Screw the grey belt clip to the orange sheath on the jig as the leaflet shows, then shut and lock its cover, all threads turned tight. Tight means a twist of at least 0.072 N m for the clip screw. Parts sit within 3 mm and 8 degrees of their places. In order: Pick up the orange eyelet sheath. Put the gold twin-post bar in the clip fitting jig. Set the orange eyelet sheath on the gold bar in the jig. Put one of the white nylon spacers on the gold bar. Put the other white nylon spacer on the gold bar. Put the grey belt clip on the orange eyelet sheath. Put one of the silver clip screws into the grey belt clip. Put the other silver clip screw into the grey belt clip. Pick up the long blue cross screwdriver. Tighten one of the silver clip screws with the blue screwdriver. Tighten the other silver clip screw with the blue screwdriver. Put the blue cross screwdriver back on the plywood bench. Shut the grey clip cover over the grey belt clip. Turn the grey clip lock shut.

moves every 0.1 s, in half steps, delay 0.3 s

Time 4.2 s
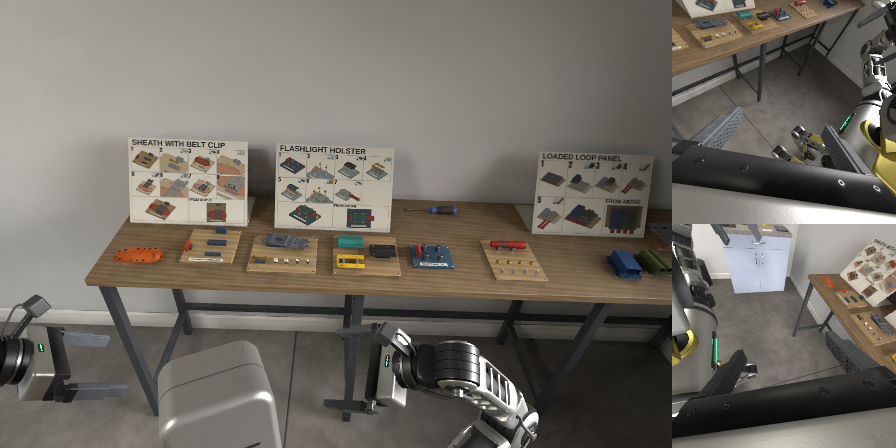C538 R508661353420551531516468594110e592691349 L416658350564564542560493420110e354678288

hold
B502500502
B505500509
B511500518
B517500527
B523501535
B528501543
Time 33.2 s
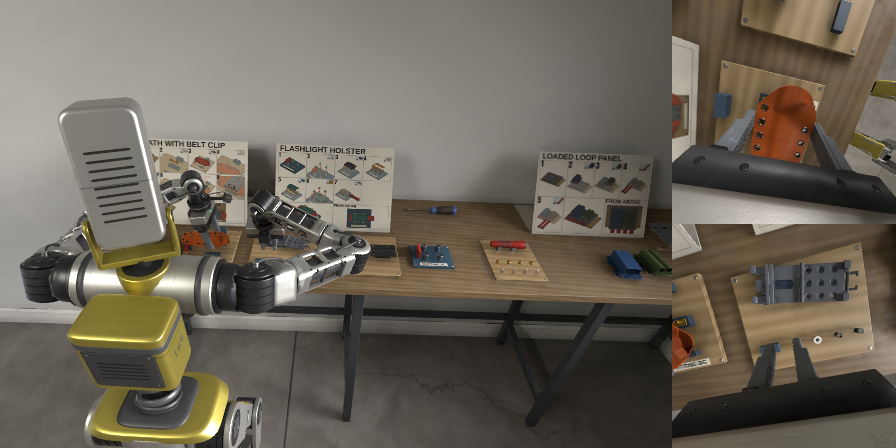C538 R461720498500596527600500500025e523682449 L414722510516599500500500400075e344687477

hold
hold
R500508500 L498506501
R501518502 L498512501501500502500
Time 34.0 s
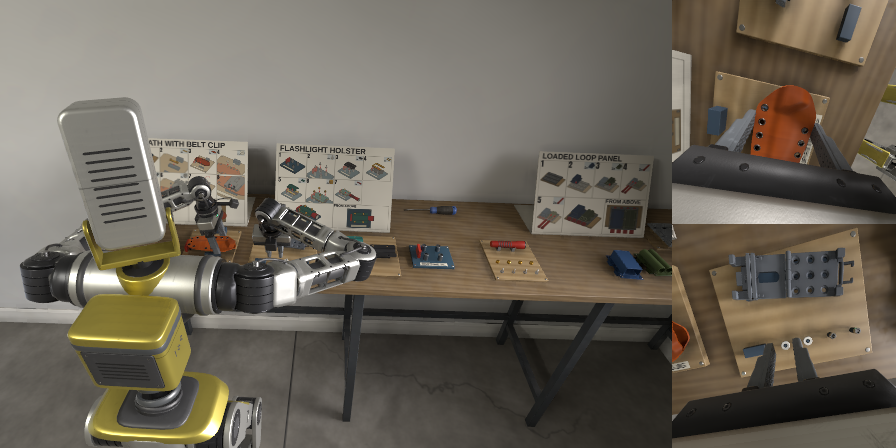C538 R462726498500597526600500500025e523683448 L415727510515599500500501400075e344688477

hold
R500502500
R500500500500500500484
hold
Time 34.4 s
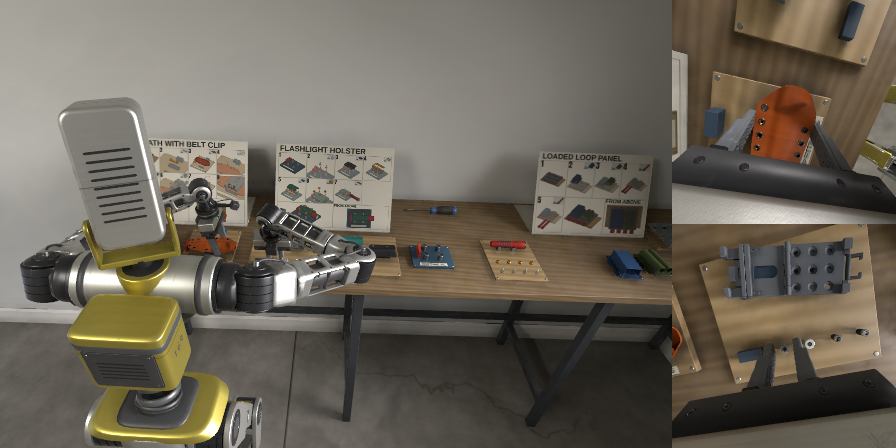C538 R462730498500597526600500500025e523685447 L415728510515599500500500400075e344689477

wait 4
L500502500
L500506500500500500510
hold
hold
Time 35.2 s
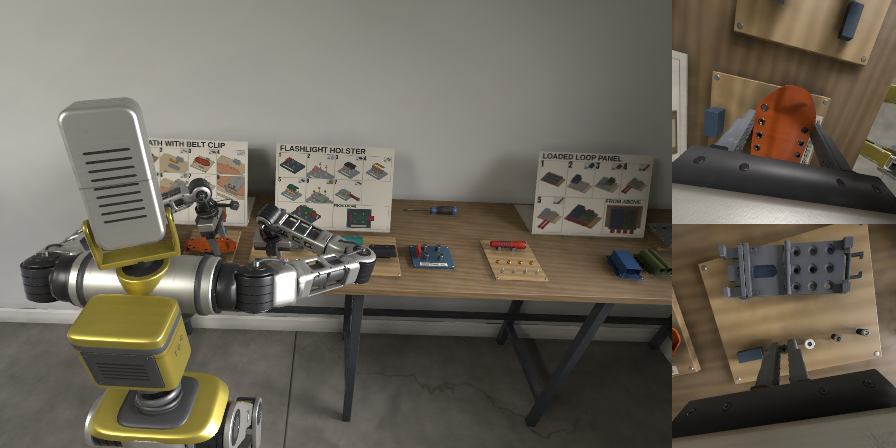C538 R462730498500597526600500500012e523685447 L415728510515599500500500400075e344689477

hold
R500498500 L500498500
R500490500 L500488500
R498478501 L498476501
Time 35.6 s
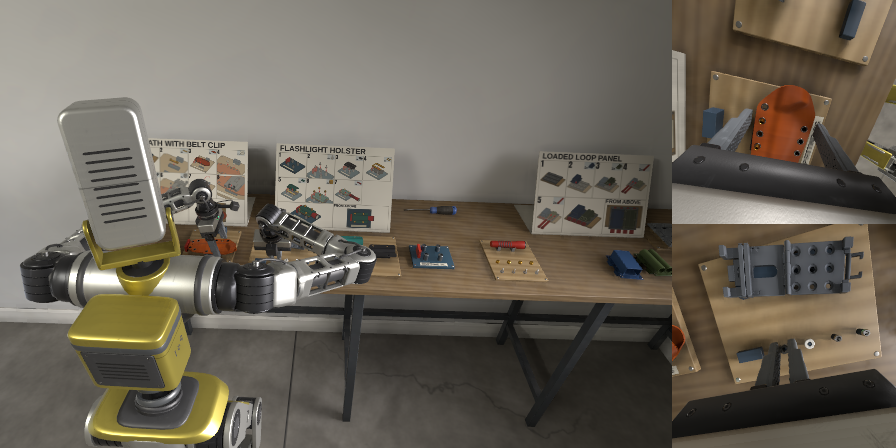C538 R462730498500597526600500500012e523685447 L415729510515599500500500400085e344689477

R494466502 L495462498
R483462507 L486454497501498497500
R456464520 L461444494501492493500
R428470531 L437438489501488491500
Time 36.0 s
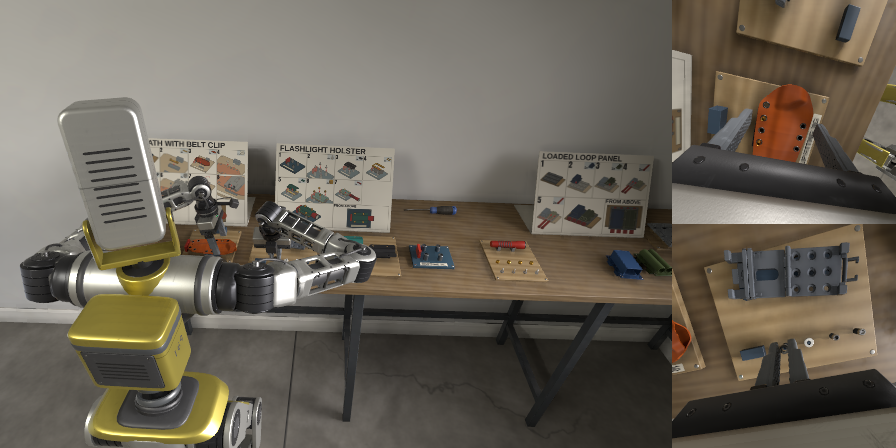C538 R462727498500596526600500500012e523685447 L415725510515599500500501400085e344688477

R412476538 L424434488501488491500
R410480539 L423434486501488491500e418468479
R410488539 L421436487500488489500
R408496540 L419442486500486489492
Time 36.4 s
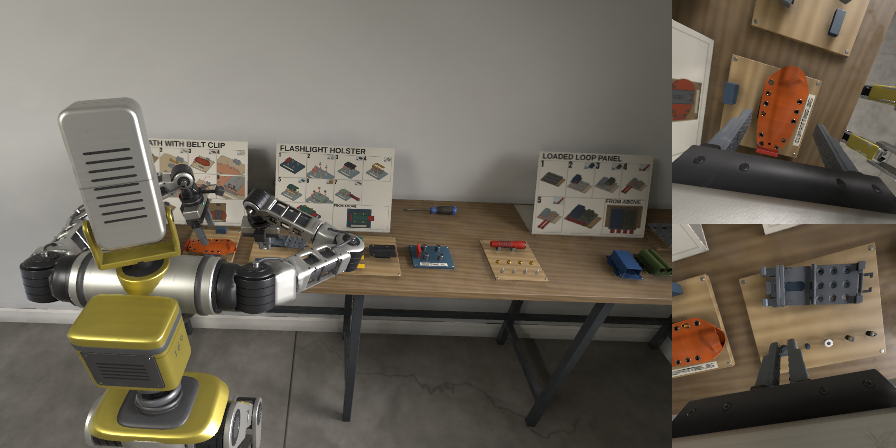C538 R448719504500597526600500500012e512683460 L403711508521598503507502400085e332684475

R406506540 L412456484502486488500
R410512539 L407470484502486488490
R419518535 L403486483501484487500
R432522530 L403498483501484487490
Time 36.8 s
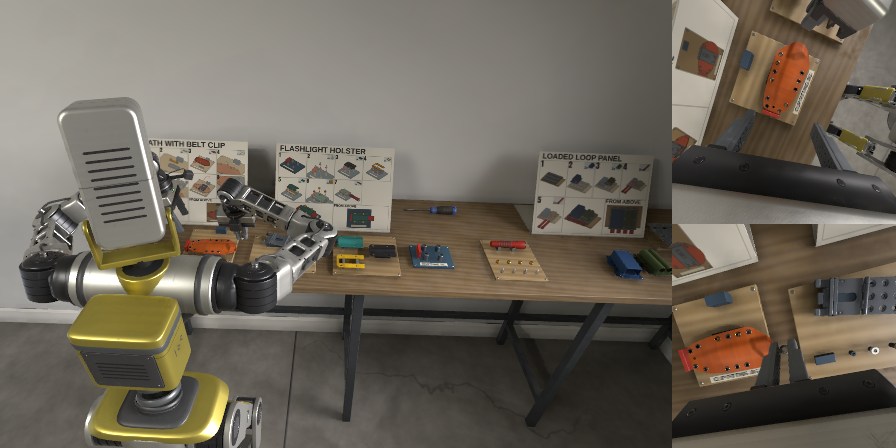C538 R431718511501597526600499500012e498683469 L388700505527596506516502401077e319679471

R460526518 L405504485501484487500
R485524506 L414508485500486489496
R499516503 L439508488501490493500
L463506494500494496500
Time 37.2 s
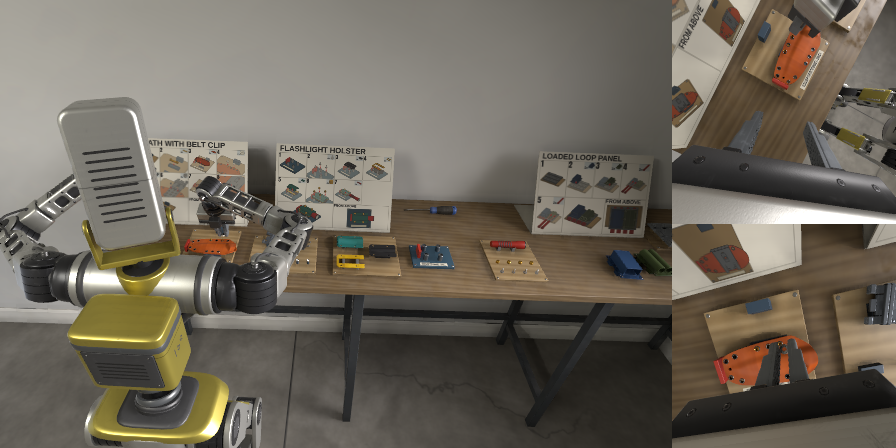C538 R415722518501597526600499500012e481683475 L367698501536593511527501404057e301679456

L482504499
hold
L500500500
hold
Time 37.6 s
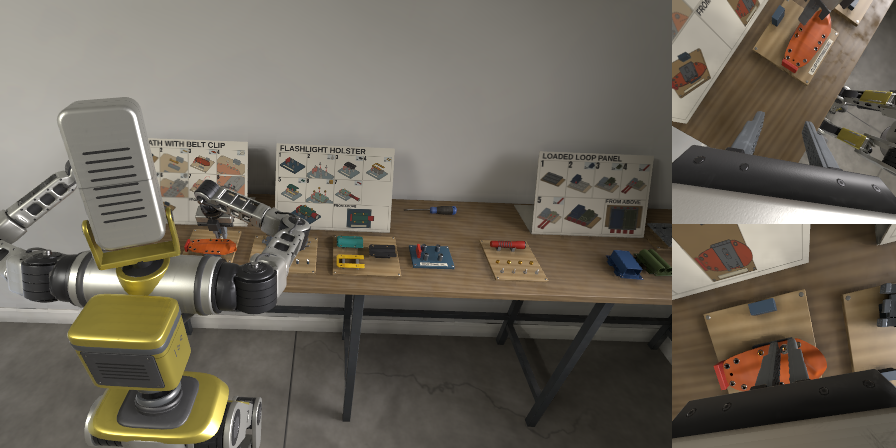C538 R414725518500597526600500500012e479684475 L355699499540591514534500406053e290679442

hold
R501506497
R501512497
R499514498
R500510500
hold
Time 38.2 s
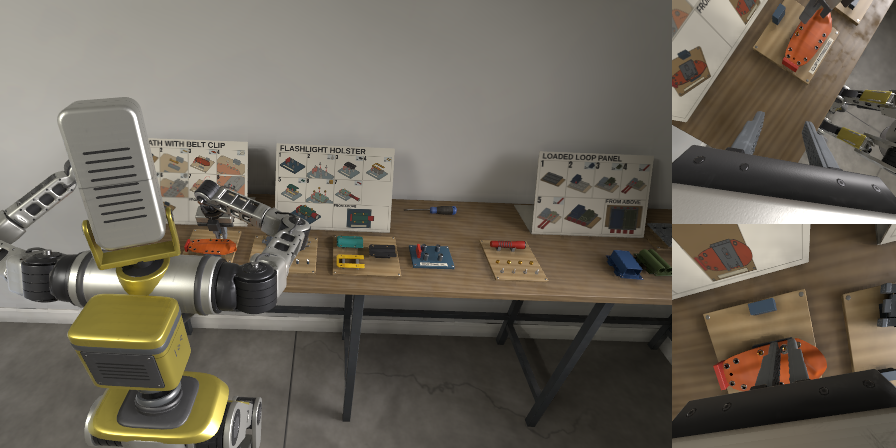C538 R415725518500597526600500500012e479684475 L355699499540591514534500406053e290678442

hold
R500500500
hold
hold
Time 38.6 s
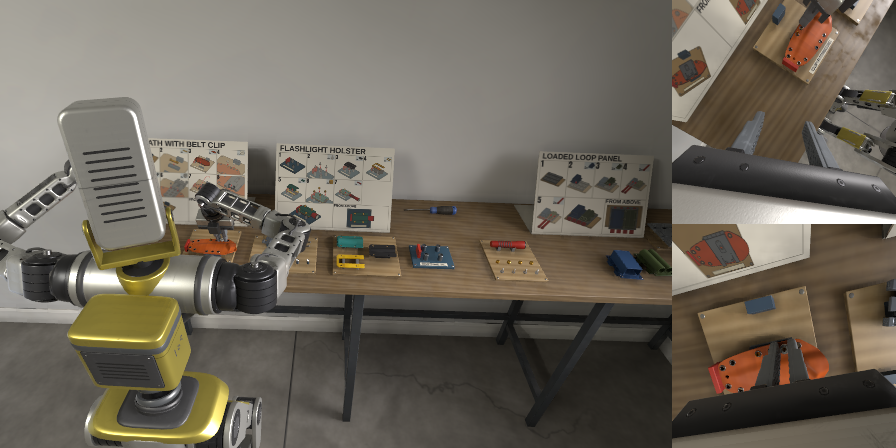C538 R415727518500597526600500500012e479685474 L355699499540591514534500406053e290678442

L500502500
R500500500498500501510 L500504500500500500532
L500504500
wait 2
R500498500
R500488500 L500492500
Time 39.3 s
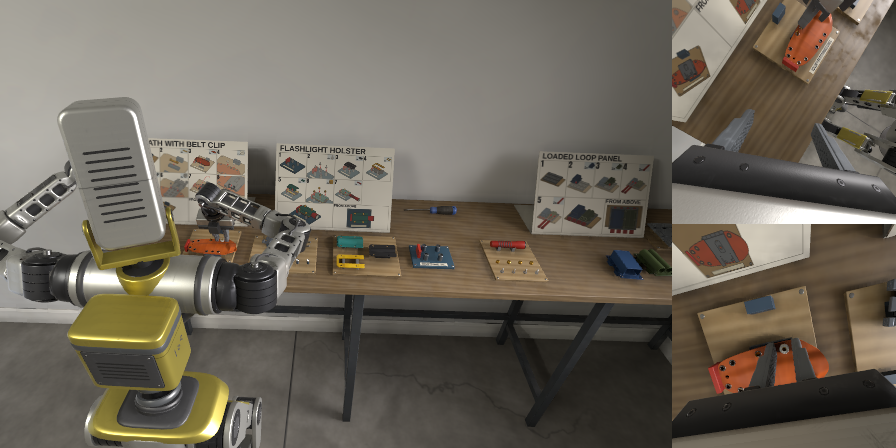C538 R415727518500597525600500500022e479685474 L355700499540591514534500406085e290679442

R502476499 L500482500
R511466495 L500472500
R527464491502500499500 L500472500500500500479
R556470479 L500490500
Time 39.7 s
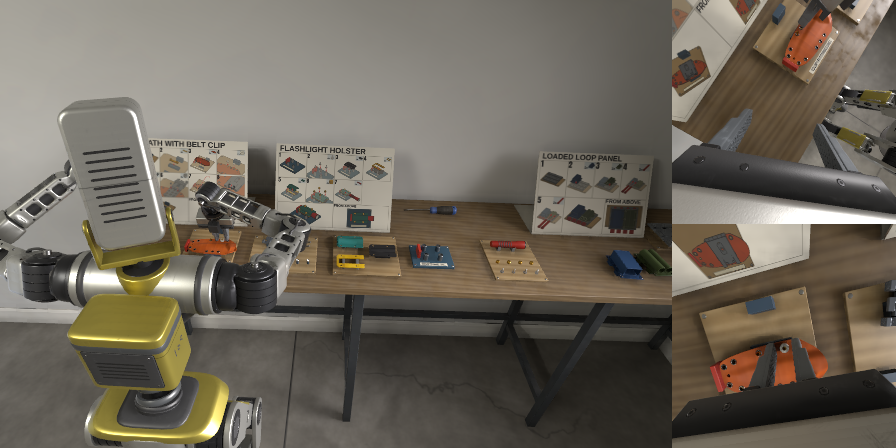C538 R415726518500597525600500500022e479685474 L355699499540591514534500406085e290679442

R582480469 L500514500500500500486
R598488465500500500500 L500526500
R602490463 L500524500
R602496463502500499500 L500514500
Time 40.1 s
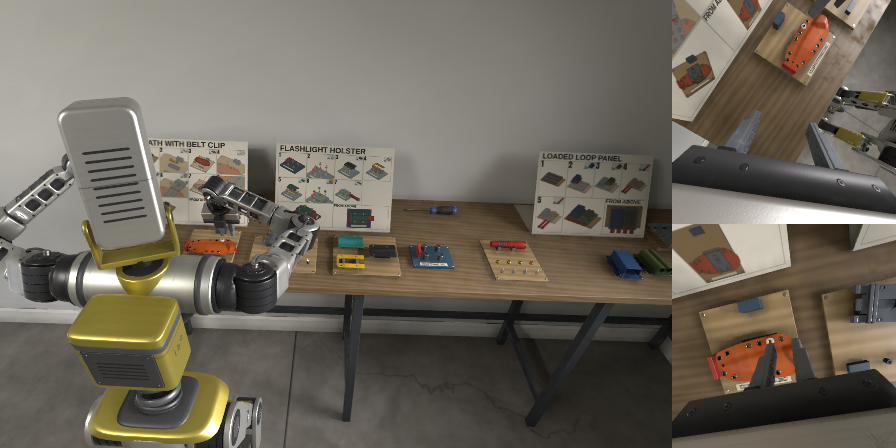C538 R423719515500596527600500500022e485682474 L355695499540591514534500406054e291677443

R602502463
R602506463
R602510463500500500503
R596512465
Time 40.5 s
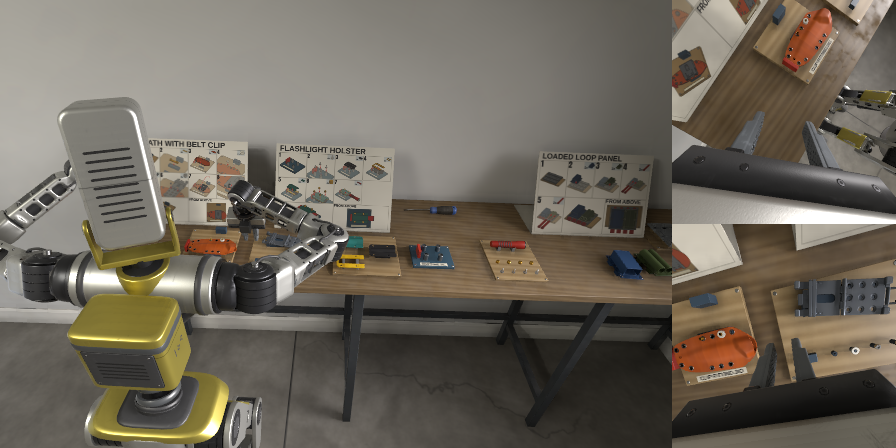C538 R447717506500596528600500500022e510682461 L355699499540591514534500406054e290679442

R587516469502500499500
R554524480
R524528490
R506518498
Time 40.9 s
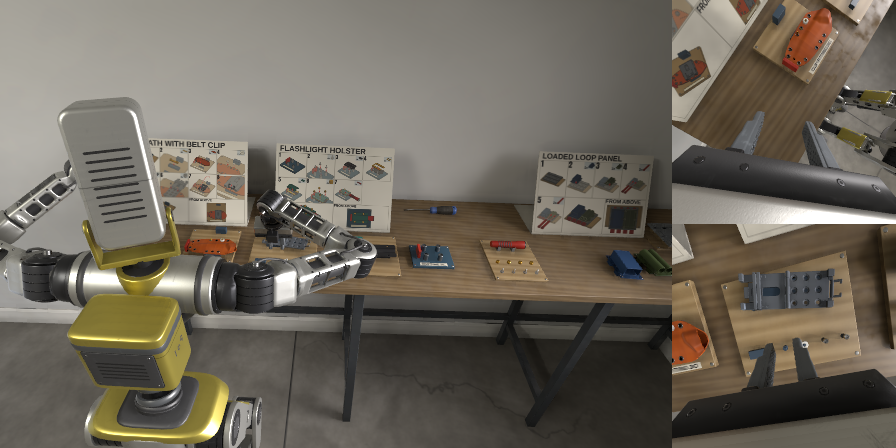C538 R467720499500596529600500500025e527681444 L355699499540591514534500406054e290679442

hold
hold
R501510502
R501518502
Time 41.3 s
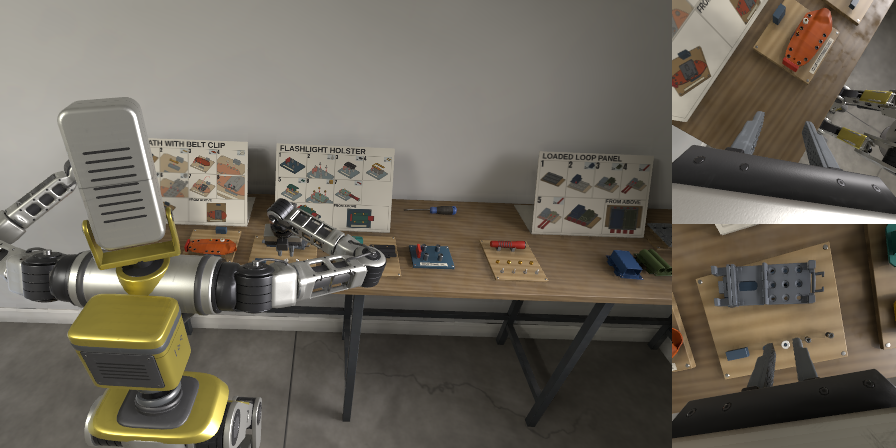C538 R470723498500596529600500500025e529681440 L355699499540591514534500406054e290679442

R500524500
R500524500
R500522500
R500516500
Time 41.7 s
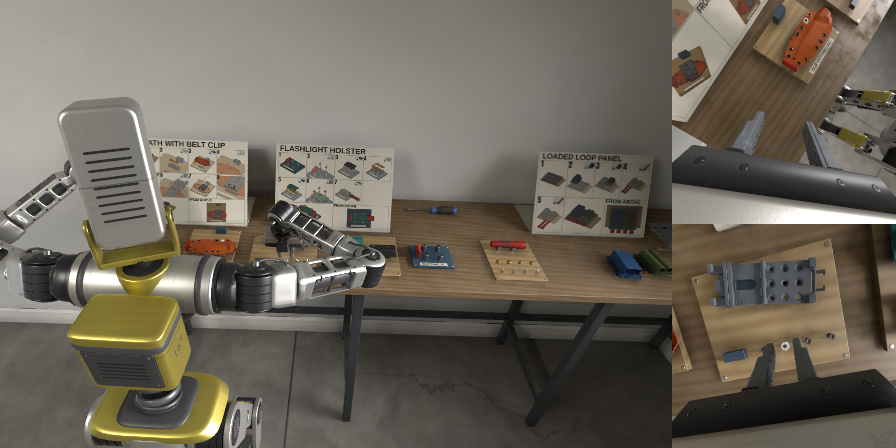C538 R471727498500596529600500500025e529683440 L355699499540591514534500406054e290679442

R500510500
hold
hold
R500500500500500500484
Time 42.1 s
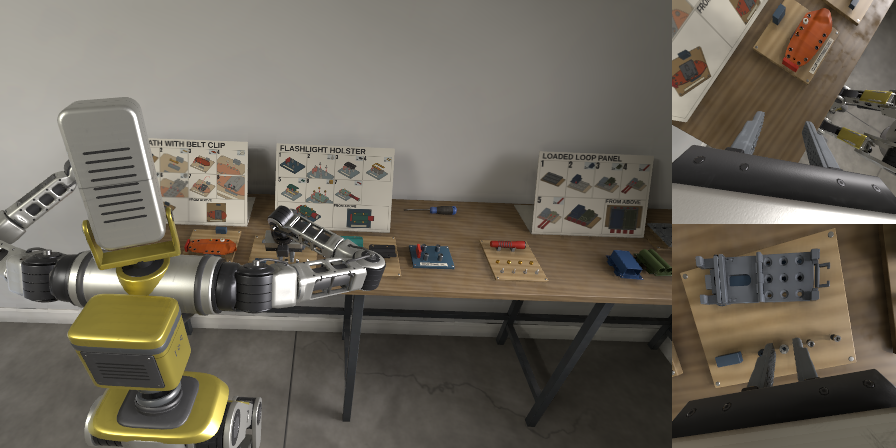C538 R471730498500596529600500500025e529684440 L355699499540591514534500406054e290679442

hold
hold
hold
hold
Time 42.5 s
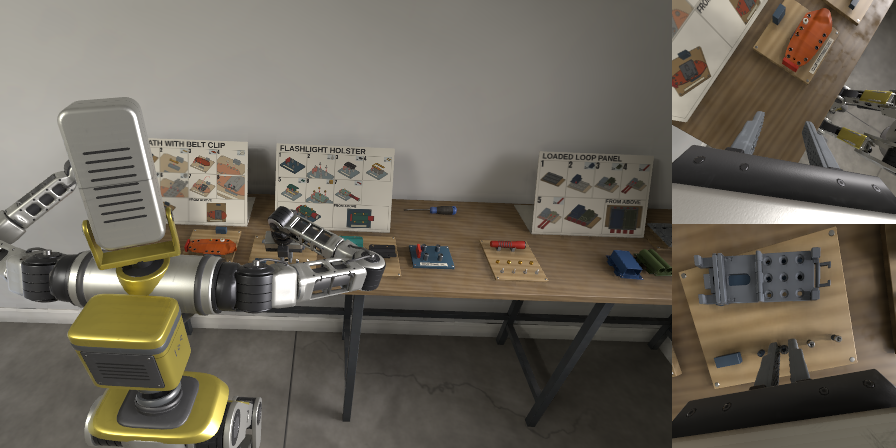C538 R471730498500596529600500500012e529684440 L355699499540591514534500406054e290679442

hold
L500502500
L500504500500500500532
L500504500
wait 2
R500498500
R500488500 L500492500
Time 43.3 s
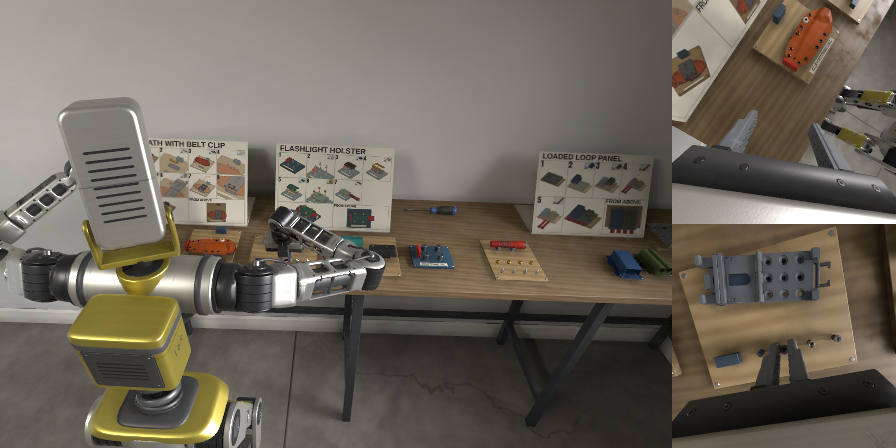C538 R471730498500596529600500500012e529684440 L355700499540591514534500406086e290679442

R498476501 L500482500
R488466503 L500472500
R475460508e486488529 L500472500500500500479
R445466518e466494555 L500492500
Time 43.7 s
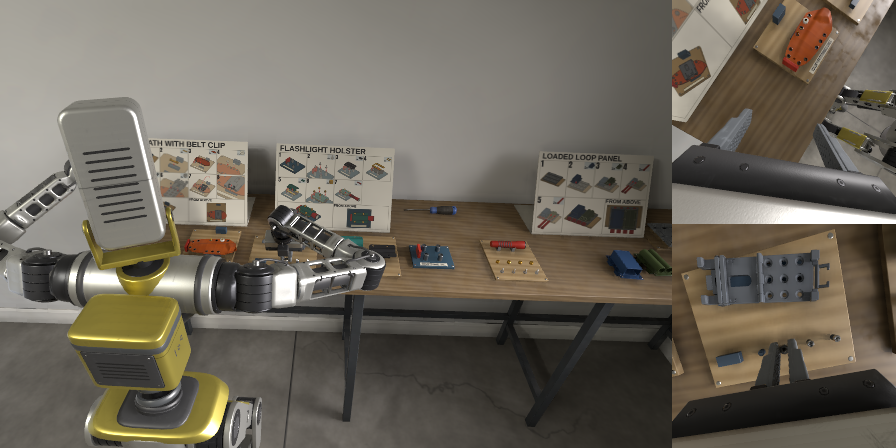C538 R470728498500596529600500500012e529683440 L355698499540591515534500406086e290678442

R416474528 L500514500500500500476
R401480532 L500524500
R399482532 L498522501
R400486530 L500514500
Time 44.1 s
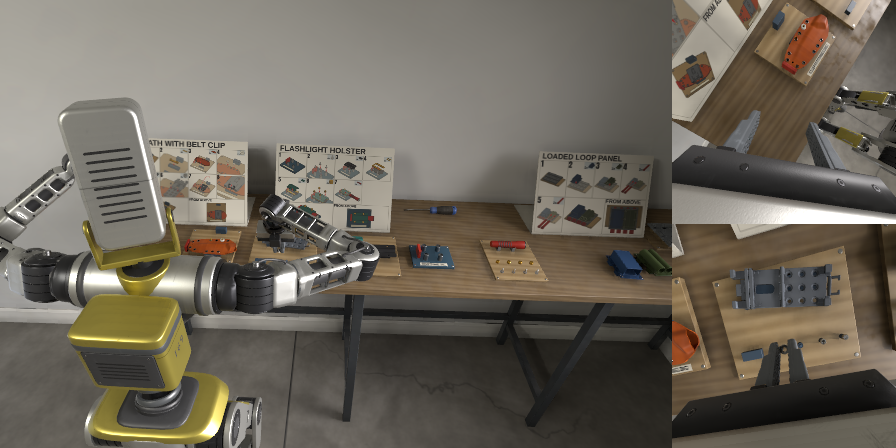C538 R460721501500596529600500500012e521682451 L356696499540591515534500406054e291678443

R398490531
R399498532
R399502532
R398510531
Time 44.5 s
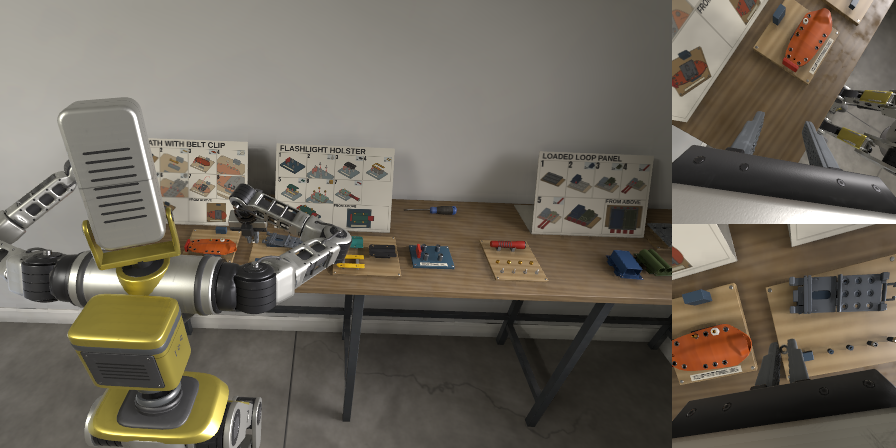C538 R438718508501596529600499500012e503683466 L355699499540591515534500406054e290679442

R401514532
R408516529
R420518526
R450524516
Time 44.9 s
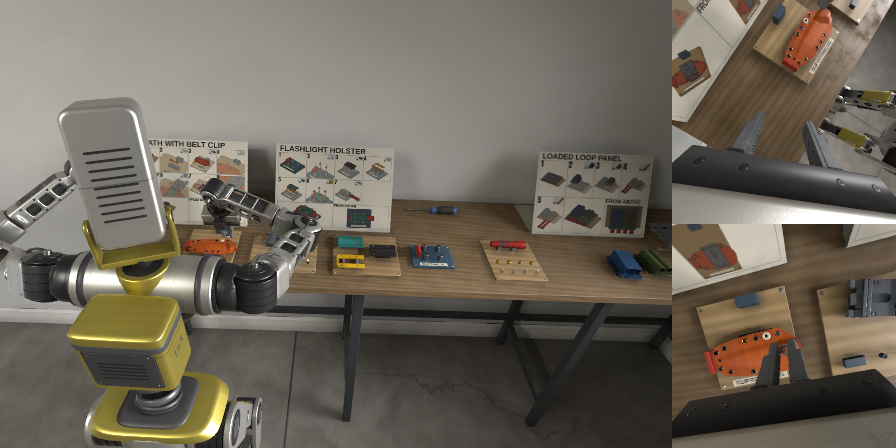C538 R419719514501596528600499500012e487683473 L355699499539591515534500406054e290679442

R481526508
R499518503
hold
hold
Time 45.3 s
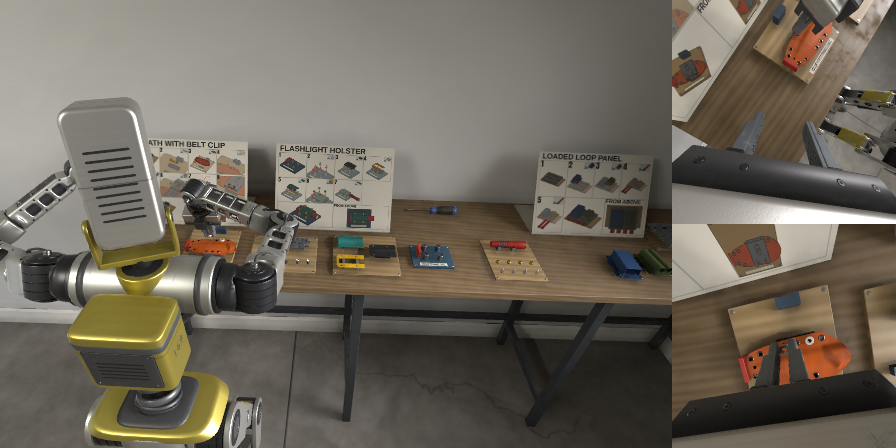C538 R405724518501596529600499500012e471683476 L355699499540591515534500406054e290679442

hold
R500506500
R500512500
R500514500
R500510500
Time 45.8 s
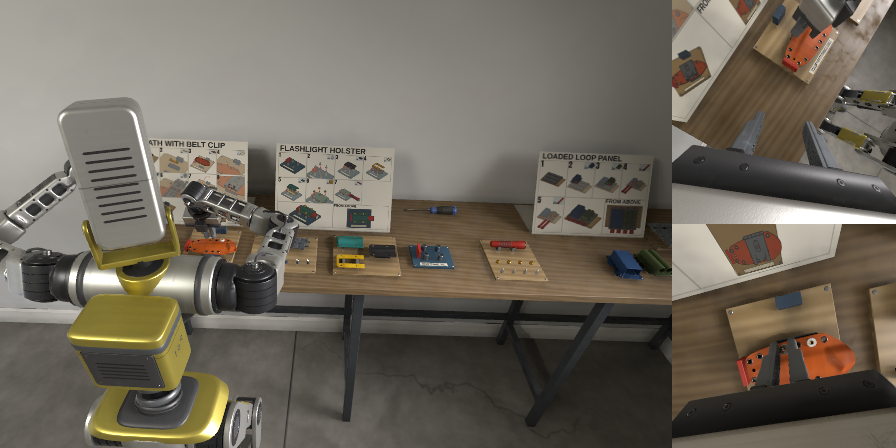C538 R405725518500596529600500500012e471684476 L355699499540591515534500406054e290679442

hold
hold
hold
hold
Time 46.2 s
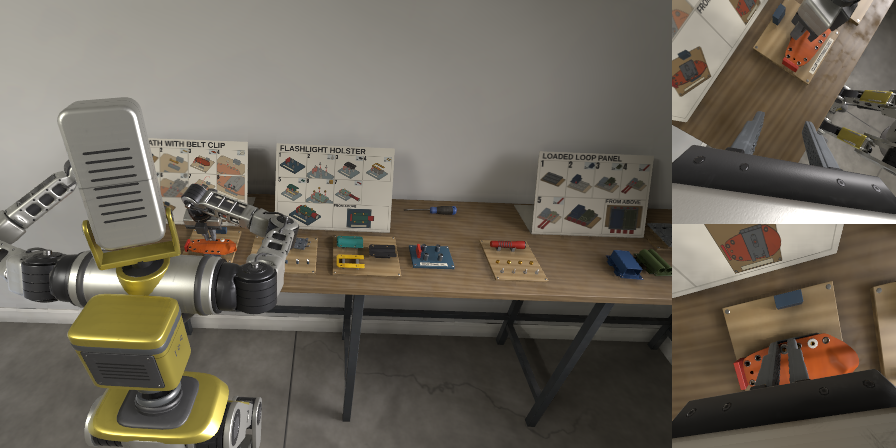C538 R405727518500596529600500500012e471685476 L355699499540591515534500406054e290679442

R500502500500500500510
hold
hold
hold
R500500500
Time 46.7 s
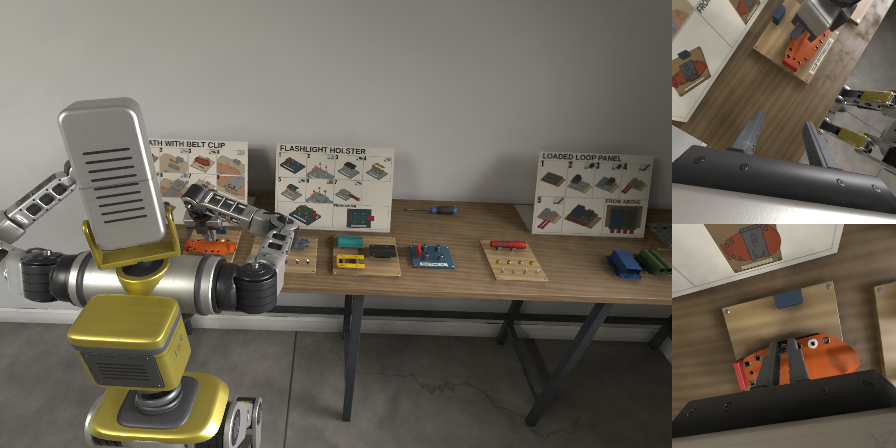C538 R405727518500596529600500500023e471685476 L355699499540591515534500406054e290679442

R500490500
R502476499500498500500
R513464499500490500500
R529462503500480500500
R550470506500464500500
R565482506500452500500
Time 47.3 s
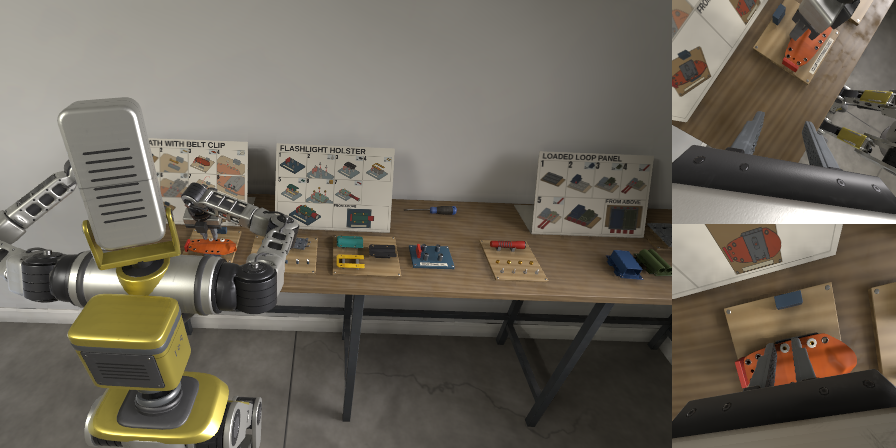C538 R405724518500596529600500501022e473683476 L355699499540591515534500406054e290679442

R573488505501448502500
R576490506501446502504
R576492506500444500500
R575494504500444500509
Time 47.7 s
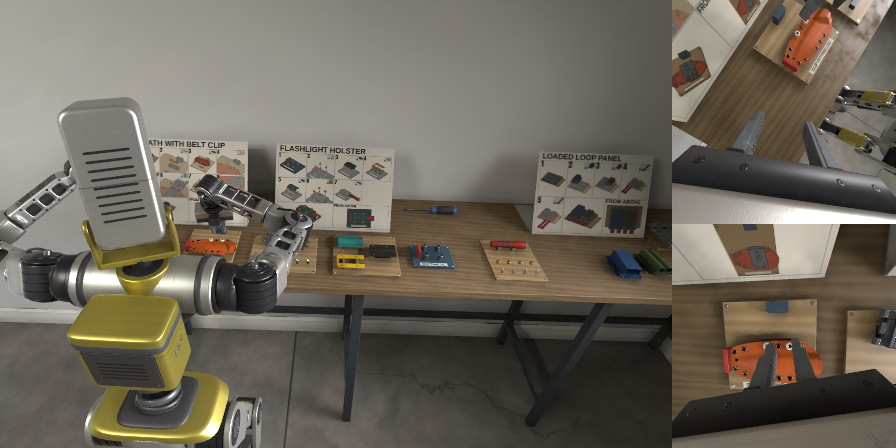C538 R415719519493596528597500524022e483681475 L355699499540591515534500406054e290679442

R577496503500446500500
R577500503500446500510
R577502503500446500500
R577506503500444500512
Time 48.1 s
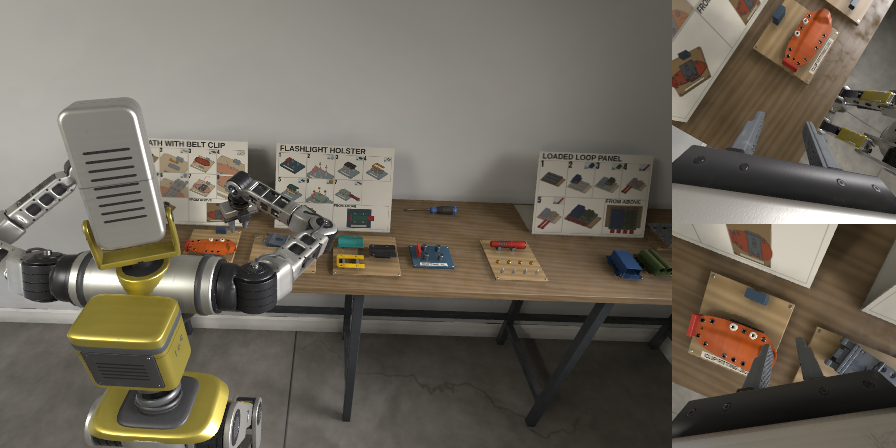C538 R433717520480595523577500564033e503680467 L355699499540591515534500406054e290679442

R577508503500444500500
R577508503500446500512
R579510503500446500500
R574514500500448500500
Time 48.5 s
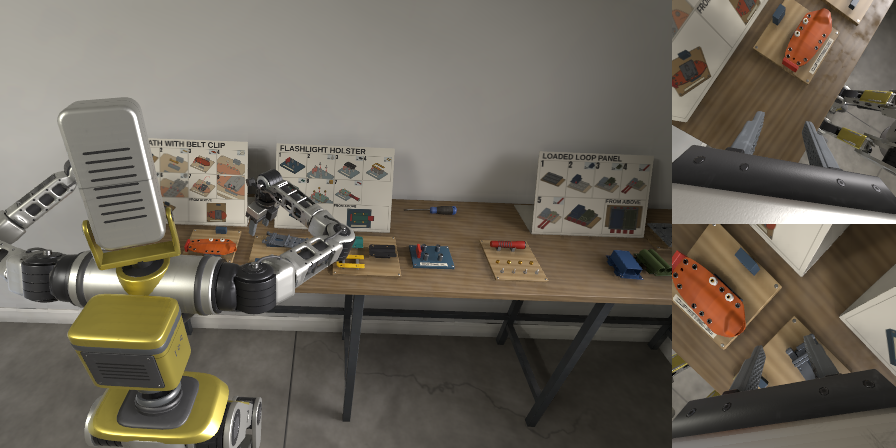C538 R449717521473595513545500589055e512680460 L355699499540591515534500406054e290679442

R550522501500464500500
R522526502502482499500
R507520501
R503508501500500500503
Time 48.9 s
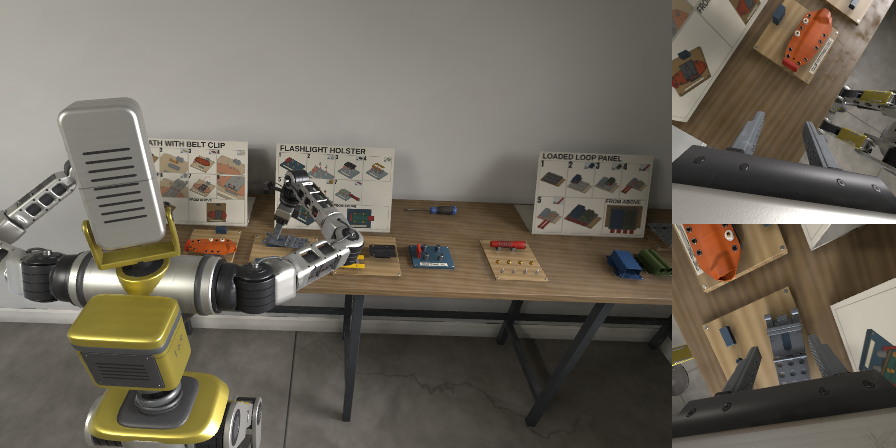C538 R463719521469595504513501599067e516680458 L355699499540591515534500406054e290679442

hold
R499500498500500500500
hold
R500500500
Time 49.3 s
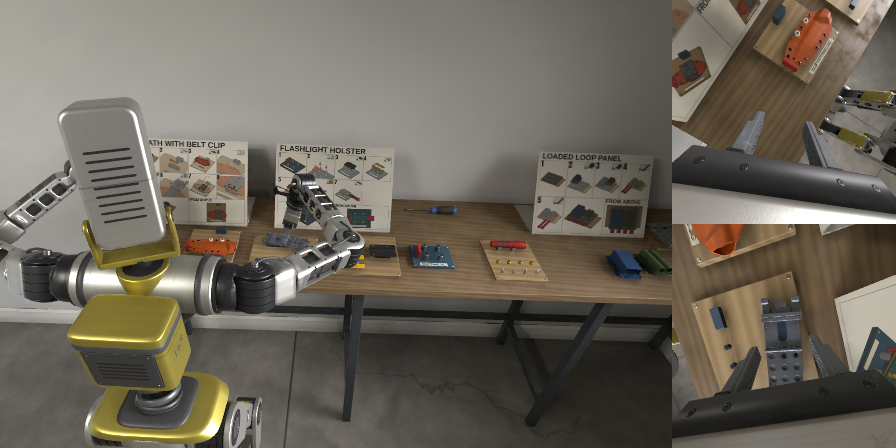C538 R467723522469595502505500600070e516681457 L355699499540591515534500406054e290679442

hold
hold
hold
R506502498500506500500
R509506496500514500500
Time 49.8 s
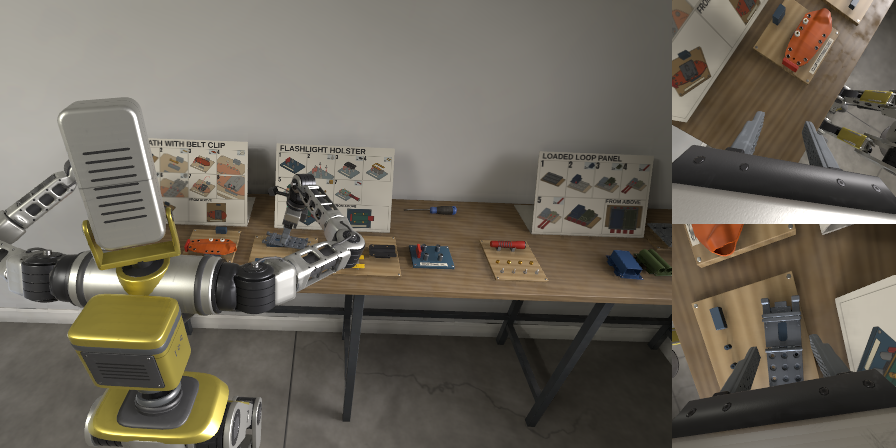C538 R466723521469595502505500600070e516681457 L355699499540591515534500406054e290679442

R513518495500520500500
R511526495500520500500
R509528496500512500500
R504522498
R500512500
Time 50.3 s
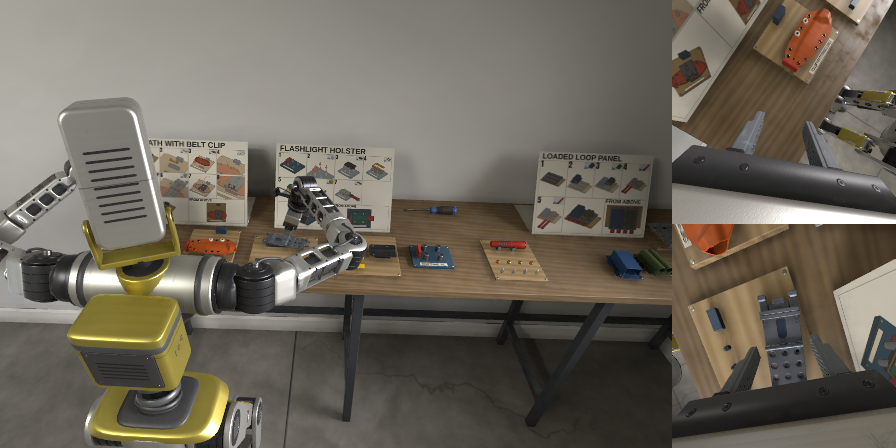C538 R468726521469595505516500599070e519682454 L355699499540591515534500406054e290679442

hold
hold
R500500500500500500480
hold
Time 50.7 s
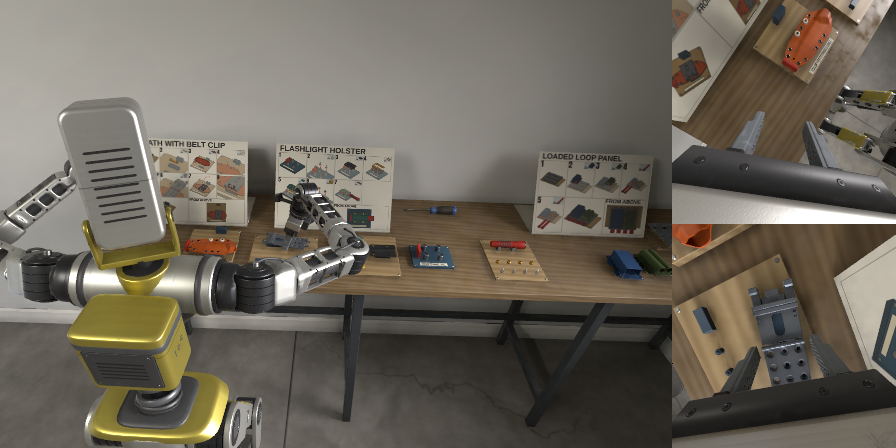C538 R469730520470595506519500598070e519683453 L355699499540591515534500406054e290679442

hold
hold
hold
hold
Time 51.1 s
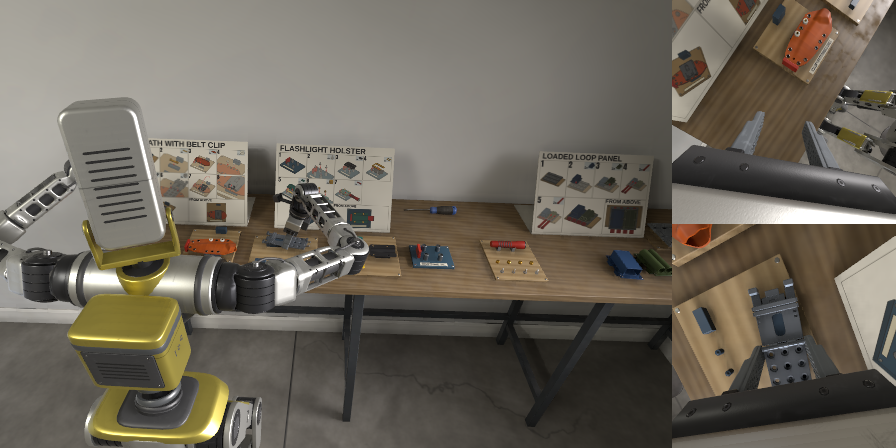C538 R469730520470595506519500598056e519683453 L355699499540591515534500406054e290679442

R500488500
R497476499500502500500
R482466499500512500500
R463464500500526500500
R442468500500538500500
R429474501500544500500
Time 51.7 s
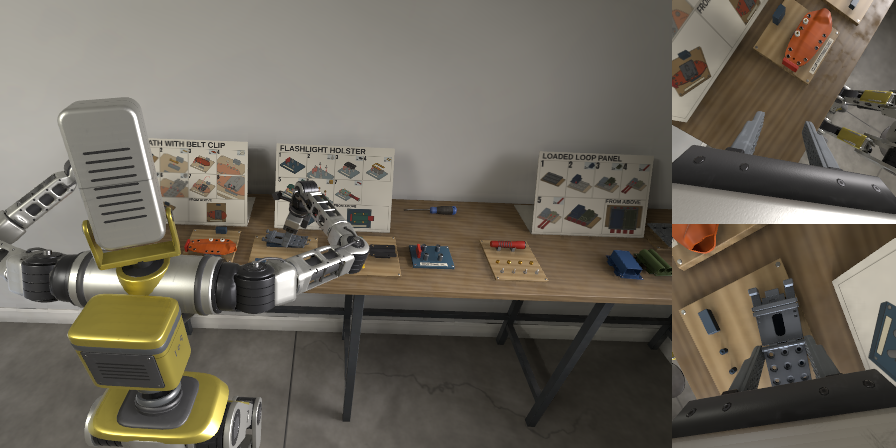C538 R468726520470595507522500597056e519682454 L356699499540591515534500406054e290679442

R425478500500548500500
R424480499500550500500
R424486499501550502500
R425488500501550502500
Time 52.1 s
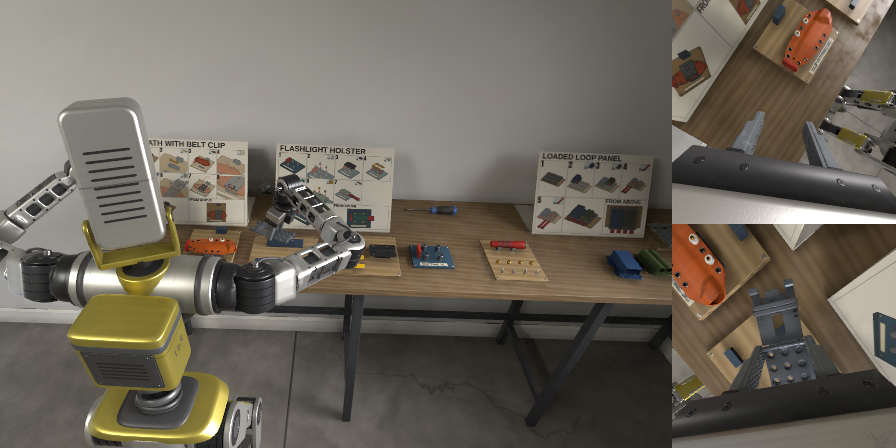C538 R454720520474595516551500586056e515681458 L355699499540591515534500406054e290679442

R426492500500550500500
R426496498500550500500
R426502498500550500500
R426506498500550500500
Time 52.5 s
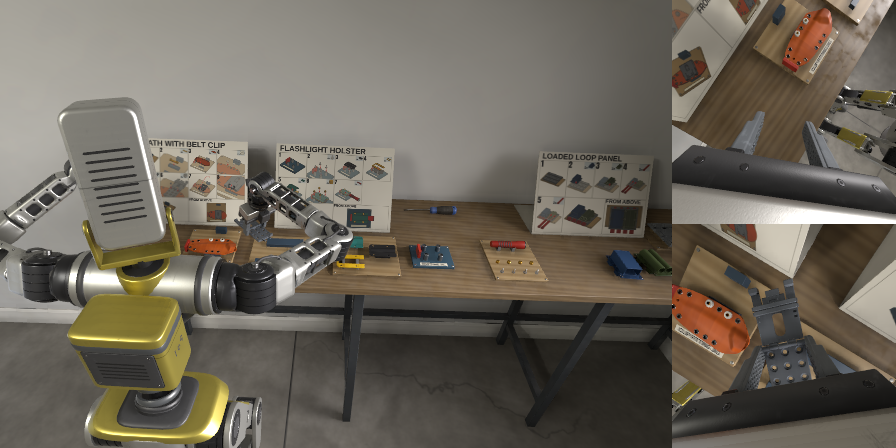C538 R438717520481595524579500562056e505681465 L355699499540591515534500406054e290679442

R428510497500550500500
R428512497501548502500
R431516496501546502500
R438520497500542500500
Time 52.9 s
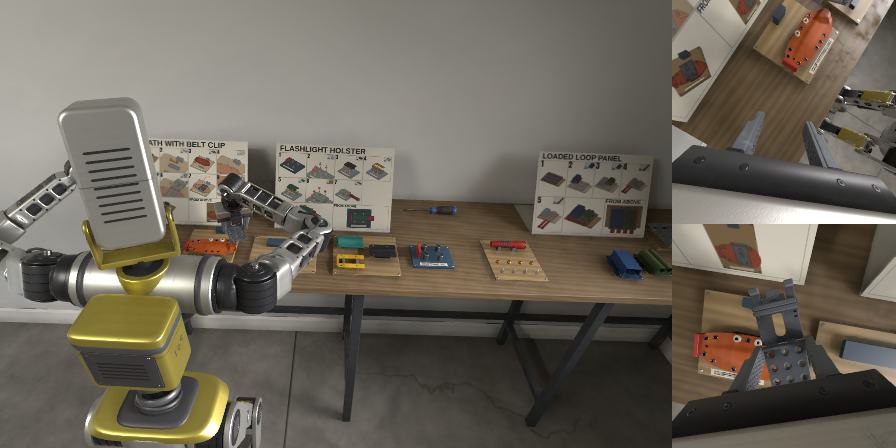C538 R422718519491595530596500530056e491681472 L355699499540591515534500406054e290679442

R462522498500528500500
R484524498
hold
R500504500500500500500
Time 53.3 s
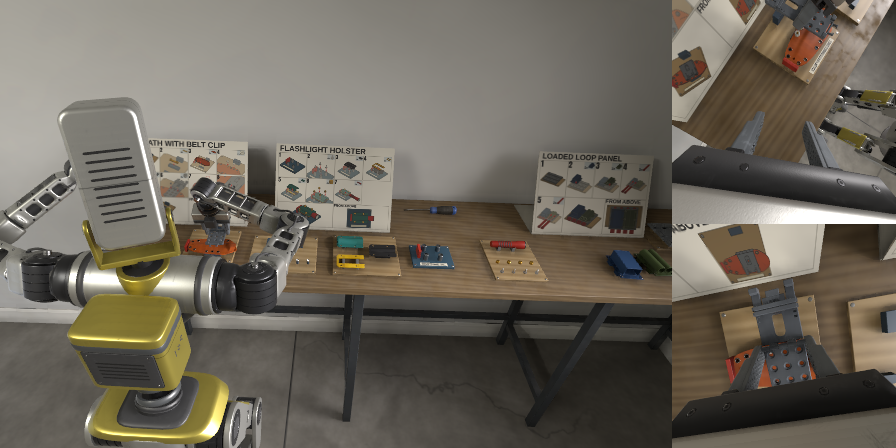C538 R410721519499595531600500503056e478682475 L355699499540591515534500406054e290679442

hold
hold
R501506502
R501510502
R501512502
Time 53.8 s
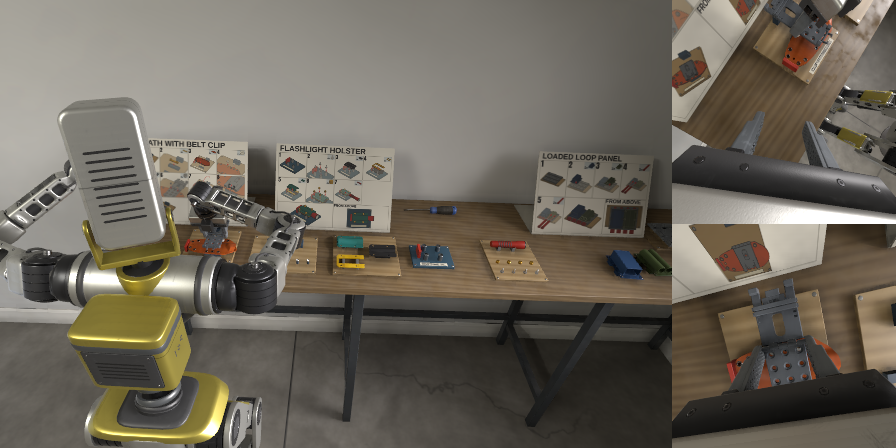C538 R410724519500595531600500500056e476684475 L355699499540591515534500406054e290679442

R503510501
R502510499
R500508500
hold
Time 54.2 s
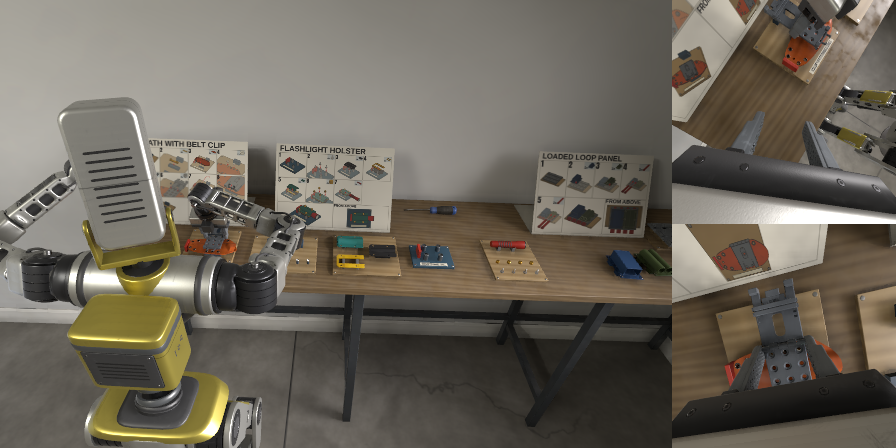C538 R410726519500595531600500500056e476684475 L355699499540591515534500406054e290679442

hold
hold
R500500500500500500512
hold
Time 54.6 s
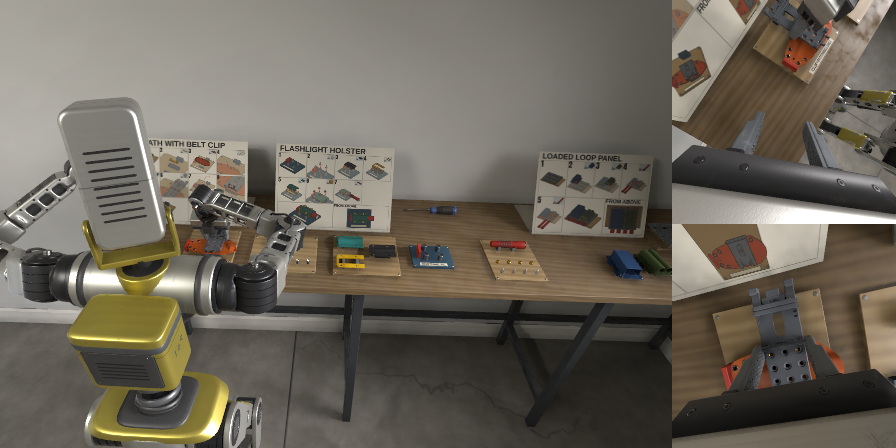C538 R410727519500595531600500500056e476685475 L355699499540591515534500406054e290679442

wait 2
R500498500
R500488500
R502476499
R511466495497500499500
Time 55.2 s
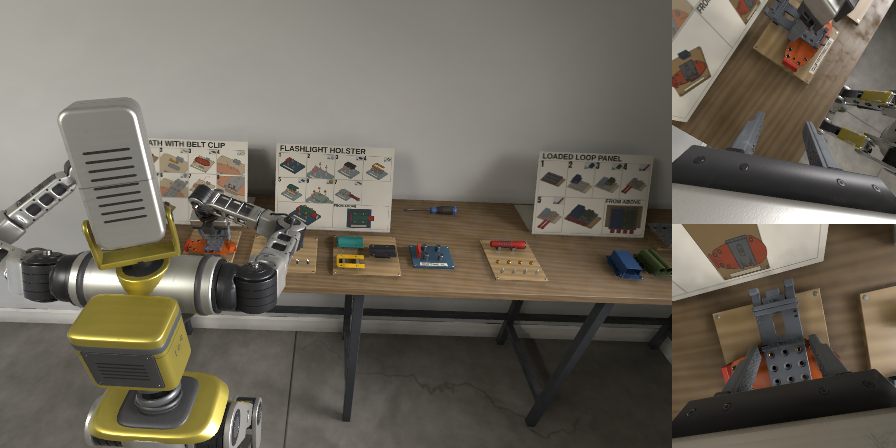C538 R410727519500595531600500500068e476685475 L355699499540591515534500406054e290679442

R529464491
R561470480494500500500
R589482470489500500500
R603488467487500501500
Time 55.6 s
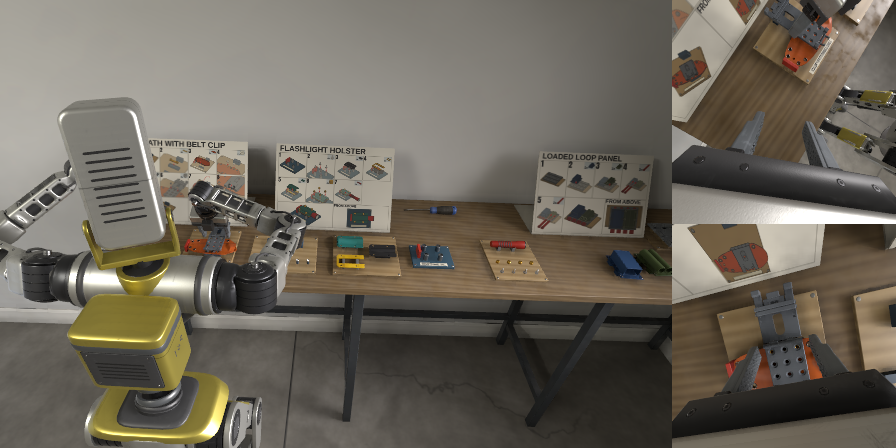C538 R412722518500595530600500500068e478682475 L355699499540591515534500406054e290679442

R604490464487500499493
R604494464487500499500
R605498466487500499489
R607500465487500499500
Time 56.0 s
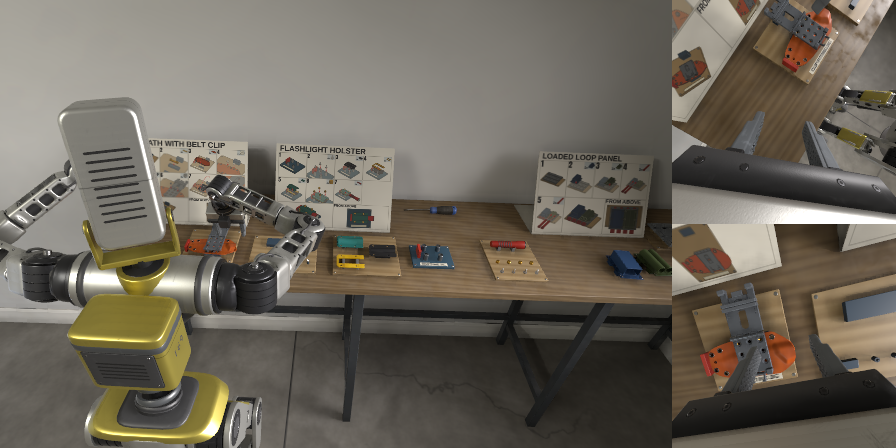C538 R430717512500597524600500500066e496682470 L356699499540591515534500406054e290679442

R606504463487500501485
R604508464487500501500
R602510465487502499487
R599512466487502499500
